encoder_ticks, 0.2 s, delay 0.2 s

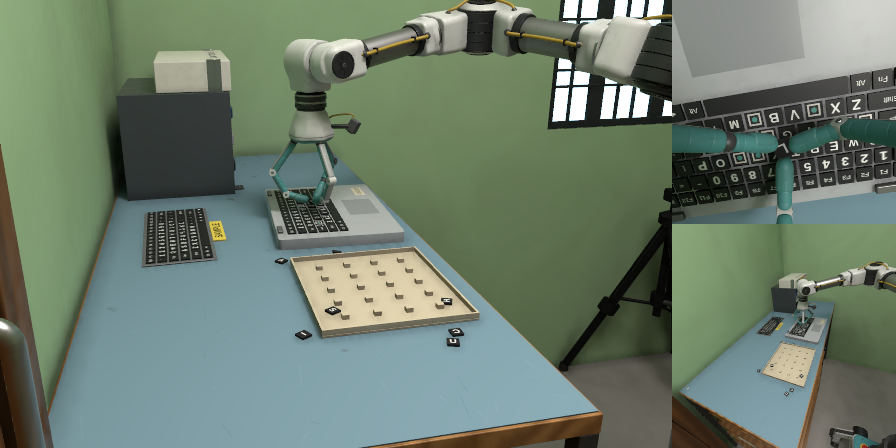R joints 113 64 -116 92 98 -81 -23, 599 -471 21, 0 0 -100, 66 76 0, 13, tips 0 -13 167, 10 6 167, -12 8 168. Torso joints 285. Base. Camera 796 733 415, -19 -93 -33, -98 20 0
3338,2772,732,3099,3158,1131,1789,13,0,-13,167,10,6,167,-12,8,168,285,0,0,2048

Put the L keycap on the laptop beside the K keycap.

3337,2788,709,2998,3168,1137,1819,0,0,-11,166,7,5,166,-9,5,166,284,0,0,2048
